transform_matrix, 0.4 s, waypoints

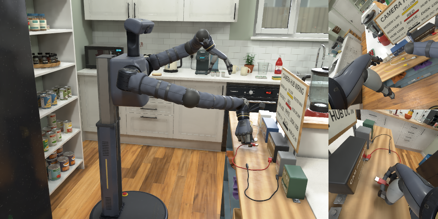R 701 -267 14, 36 -13 -93, -34 -94 0, 4, tips 18 34 106, 18 59 109, 6 46 62, -10 43 56, -22 42 51. L 538 9 329, 0 0 -100, -100 0 0, 96, tips 15 12 123, 21 -106 124, 4 -106 125, -13 -107 122, -28 -104 102. Base. Camera 418 -1600 607, -11 95 -30, 99 12 1
right matrix: 0.870 -0.341 0.357 0.701 -0.317 -0.940 -0.126 -0.267 0.379 -0.004 -0.926 0.014; gripper: 0.004; thumb: 0.018 0.034 0.106; index: 0.018 0.059 0.109; middle: 0.006 0.046 0.062; ring: -0.010 0.043 0.056; little: -0.022 0.042 0.051
left matrix: 0.000 -1.000 -0.001 0.538 -1.000 0.000 0.001 0.009 -0.001 0.001 -1.000 0.329; gripper: 0.096; thumb: 0.015 0.012 0.123; index: 0.021 -0.106 0.124; middle: 0.004 -0.106 0.125; ring: -0.013 -0.107 0.122; little: -0.028 -0.104 0.102
base: 0.000 0.000 0.000

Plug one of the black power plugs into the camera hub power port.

right matrix: 0.864 -0.359 0.353 0.703 -0.332 -0.933 -0.136 -0.261 0.379 0.000 -0.926 -0.003; gripper: 0.000; thumb: 0.020 0.046 0.099; index: 0.021 0.046 0.101; middle: 0.006 0.046 0.061; little: -0.021 0.042 0.051
left matrix: 0.000 -1.000 -0.001 0.537 -1.000 0.000 0.001 0.009 -0.001 0.001 -1.000 0.329
